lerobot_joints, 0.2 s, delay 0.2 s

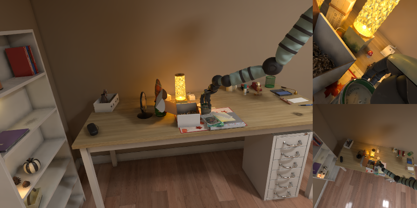R joints -108 23 53 32 -42 12, -75 577 835, 0 0 -100, 40 92 0, 77, tips 15 1 126, 25 92 127, 5 93 126, -15 90 122, -37 89 109. Torso joints 598. Base. Camera -1235 -179 1439, 62 69 -38, 71 -69 -9
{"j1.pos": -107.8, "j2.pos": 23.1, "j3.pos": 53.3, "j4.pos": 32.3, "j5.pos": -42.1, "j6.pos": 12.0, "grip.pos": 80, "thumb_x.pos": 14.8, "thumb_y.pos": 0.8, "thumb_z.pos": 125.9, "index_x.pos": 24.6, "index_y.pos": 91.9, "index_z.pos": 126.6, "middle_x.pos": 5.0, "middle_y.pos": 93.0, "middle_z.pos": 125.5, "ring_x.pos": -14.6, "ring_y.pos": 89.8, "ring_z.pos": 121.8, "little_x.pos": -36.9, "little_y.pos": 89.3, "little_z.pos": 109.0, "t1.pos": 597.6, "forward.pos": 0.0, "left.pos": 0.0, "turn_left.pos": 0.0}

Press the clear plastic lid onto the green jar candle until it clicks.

{"j1.pos": -107.8, "j2.pos": 23.2, "j3.pos": 53.1, "j4.pos": 32.1, "j5.pos": -42.1, "j6.pos": 12.2, "grip.pos": 81, "thumb_x.pos": 14.8, "thumb_y.pos": -0.2, "thumb_z.pos": 125.9, "index_x.pos": 24.6, "index_y.pos": 93.2, "index_z.pos": 126.5, "middle_x.pos": 5.0, "middle_y.pos": 94.1, "middle_z.pos": 125.5, "ring_x.pos": -14.6, "ring_y.pos": 90.8, "ring_z.pos": 121.8, "little_x.pos": -36.9, "little_y.pos": 90.3, "little_z.pos": 109.0, "t1.pos": 597.9, "forward.pos": 0.1, "left.pos": 0.0, "turn_left.pos": 0.0}
